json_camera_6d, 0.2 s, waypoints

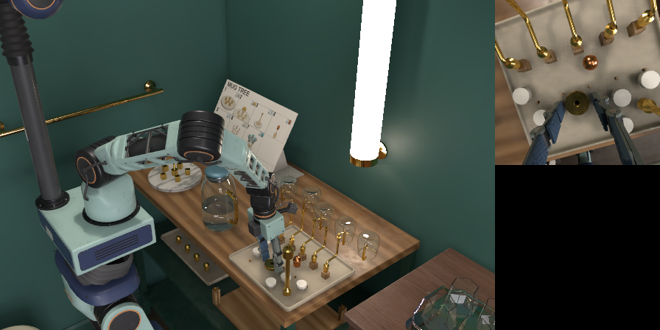R 70 277 1628, 12 81 57, 56 42 -72, 53. Base. Camera 1894, -2 -86 -51
{"arm": {"position": [0.070, 0.277, 1.628], "rotation": [0.820, -0.406, 0.403, 0.558, 0.418, -0.717], "gripper": 0.053}, "base": [0.000, 0.000, 0.000]}

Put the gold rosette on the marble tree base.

{"arm": {"position": [0.070, 0.278, 1.629], "rotation": [0.821, -0.406, 0.402, 0.558, 0.417, -0.717], "gripper": 0.053}, "base": [0.000, 0.000, 0.000]}
